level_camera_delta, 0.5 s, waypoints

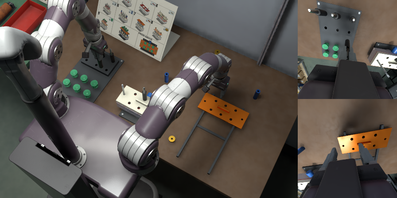R 248 1470 803, 0 100 0, 86 0 -51, 70. L -272 1402 952, 0 100 0, 86 0 -51, 9. Base. Camera 1573, -3 89 46, 100 3 0

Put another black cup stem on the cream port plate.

R500500500500500500500 L631465376499500500491 B500500500
